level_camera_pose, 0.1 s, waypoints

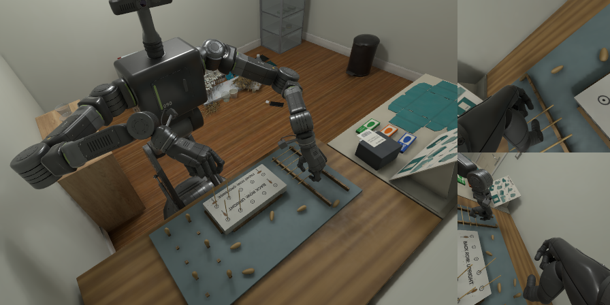R -113 580 464, 24 94 -23, 93 -29 -22, 19, tips 16 23 106, 17 70 107, 6 44 74, -10 40 66, -21 39 59. L 218 831 641, -10 99 14, -58 -17 80, 11, tips 17 -28 106, 17 -66 108, 6 -43 74, -10 -40 65, -21 -39 59. Base. Camera 878, -7 72 69, 100 10 0
R472645366524594477593471478019t500500500i500500500m500500500r500500500l500500500 L555708410490599514442483580011t500500500i500500500m500500500r500500500l500500500 B500500500

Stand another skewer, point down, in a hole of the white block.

R472645366524594476593471476020i500501501r500500501 L555713411489599513442483579005t500495500i501506500
